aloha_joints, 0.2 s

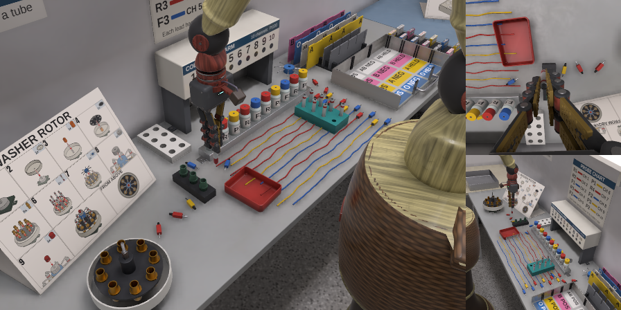R joints 1 14 36 100 -2 30 21, 528 -17 204, -1 -2 -100, 35 94 -2, 9. Torso joints 411. Base. Camera 175 729 871, 29 -70 -65, -93 -38 0
[0.026, 0.247, 0.624, 1.748, -0.039, 0.527, 0.366, 0.06, 0.411, 0.000, 0.000, 0.000]

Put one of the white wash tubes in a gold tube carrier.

[-0.087, 0.299, 0.600, 1.678, -0.013, 0.562, 0.455, 0.00, 0.411, 0.000, 0.000, 0.000]
